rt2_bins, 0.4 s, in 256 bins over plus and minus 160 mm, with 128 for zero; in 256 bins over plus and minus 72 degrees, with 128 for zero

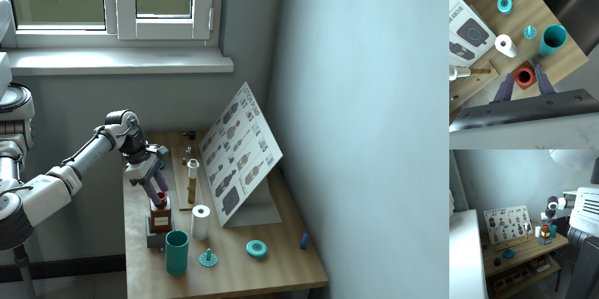R 623 -90 167, 42 -15 -89, -34 -94 0, 45. Base. Camera 630 -1057 1034, 13 80 -59, 99 -10 8

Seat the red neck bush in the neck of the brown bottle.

0 131 127 136 128 128 128 151 128 128 128
